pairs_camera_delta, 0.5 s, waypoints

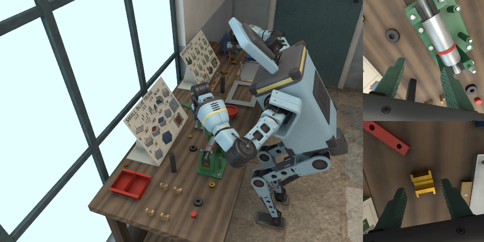R 403 -484 2223, 6 78 62, 98 9 -20, 52. L 98 39 1358, 7 78 62, 43 53 -73, 53. Base. Camera 1083, -7 -78 -62

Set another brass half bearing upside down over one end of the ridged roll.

R: position x=+1 y=+20 z=+14 rotation rx=+0.0 ry=+0.0 rz=+0.0 | L: position x=+0 y=+0 z=+0 | base forward=+0 left=+0 turn_left=+0.0
